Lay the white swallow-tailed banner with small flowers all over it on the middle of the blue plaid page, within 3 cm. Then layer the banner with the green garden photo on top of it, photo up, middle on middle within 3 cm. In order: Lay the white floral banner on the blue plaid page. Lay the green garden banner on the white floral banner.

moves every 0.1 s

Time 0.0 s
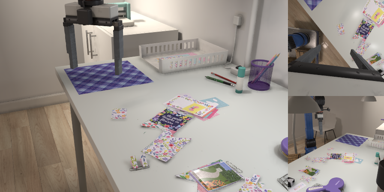C524 R466570451500600499593500462128

R499498499500500500493
R509504497500501500500
R525513492501503500483
R539522487502504501500
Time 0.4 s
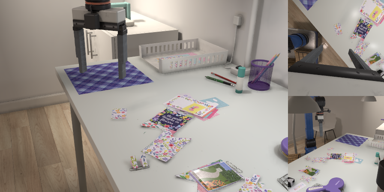C524 R473573449500600500592500460111

R546525484501505501491
R548526484500506501500
R549527484500506500496
R549527484501505500500
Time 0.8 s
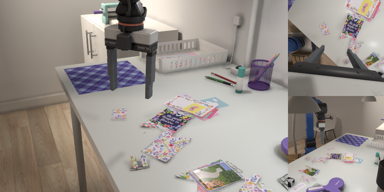C524 R493585442498600501588502453098

R549527484500505500500
R549527483500506500500
R549527483500506500500
R544524485501504500500
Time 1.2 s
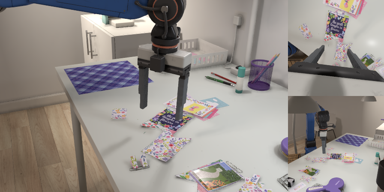C524 R513597436497600502584504446098

R536520488
R523512492500501499500
R510504497
hold
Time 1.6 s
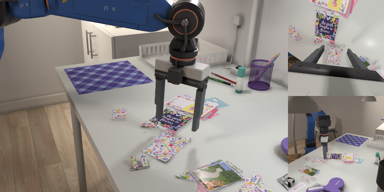C524 R521602433497600502584504445098

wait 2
R499498499
hold
R499497499
R498496499
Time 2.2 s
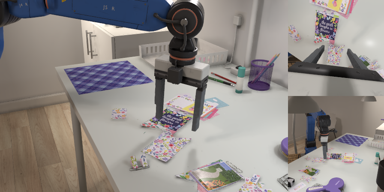C524 R521601433497600502584504445098

R498496499
hold
hold
R502508503
R504518505500501500500
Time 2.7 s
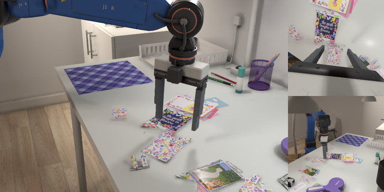C524 R521602433497600502584504445098

R505524506
R503522504
R501516502
R500511500
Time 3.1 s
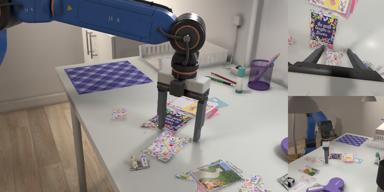C524 R523612435497600502583504445098

R499504499
hold
hold
R499499499500500501494
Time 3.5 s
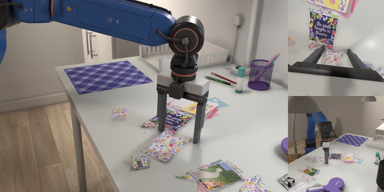C524 R523613435498600502583503445098

R499498499501500501477
hold
hold
R499498499500500500500
